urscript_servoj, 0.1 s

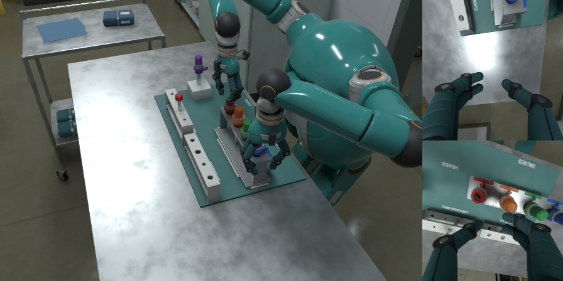R joints 134 49 -95 111 -58 74 152, 367 -25 219, -1 2 -100, -33 94 2, 33, tips 0 -26 145, 12 25 147, -12 25 147. L joints 95 92 -58 111 -70 102 -145, 401 337 251, 1 0 -100, -99 16 0, 32, tips 0 25 145, 12 -24 147, -12 -24 146. Torso joints 464. Base. Camera 743 970 945, -23 -72 -65, -95 31 0
servoj([2.3327, 0.8623, -1.6602, 1.9392, -1.0201, 1.2868, 2.6556]) # right
rq_move(188) # right
set_thumb([0.000, -0.026, 0.145]) # right
set_index([0.012, 0.025, 0.147]) # right
set_middle([-0.012, 0.025, 0.147]) # right
servoj([1.6543, 1.6091, -1.0106, 1.9361, -1.2240, 1.7814, -2.5223]) # left
rq_move(191) # left
set_thumb([0.000, 0.025, 0.145]) # left
set_index([0.012, -0.024, 0.147]) # left
set_middle([-0.012, -0.024, 0.146]) # left
set_torso([0.464])
set_base([0.000, 0.000, 0.0000])

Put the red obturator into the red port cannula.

servoj([2.3194, 0.9036, -1.6940, 1.8962, -1.0242, 1.3093, 2.6165]) # right
set_middle([-0.012, 0.025, 0.146]) # right
servoj([1.6539, 1.6055, -1.0118, 1.9339, -1.2257, 1.7817, -2.5217]) # left
set_index([0.012, -0.024, 0.146]) # left
set_base([0.000, 0.000, 0.0001])
